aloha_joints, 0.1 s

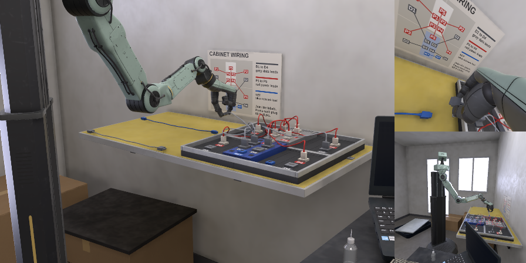R joints -49 29 79 -21 -68 34, 593 504 105, 12 11 -99, 95 28 15, 9, tips 19 36 148, 22 74 150, 9 53 76, -13 50 69. Torso joints 731. Base. Camera 161 -1481 531, 15 96 -24, 99 -16 -2
[-0.850, 0.509, 1.386, -0.370, -1.181, 0.594, 0.08, 0.019, 0.036, 0.148, 0.022, 0.074, 0.150, 0.009, 0.053, 0.076, -0.013, 0.050, 0.069, 0.731, 0.000, 0.000, 0.000]

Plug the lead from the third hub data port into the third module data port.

[-0.838, 0.439, 1.523, -0.338, -1.160, 0.410, 0.00, 0.022, 0.051, 0.144, 0.024, 0.057, 0.145, 0.009, 0.054, 0.076, -0.013, 0.052, 0.068, 0.731, 0.000, 0.000, 0.000]
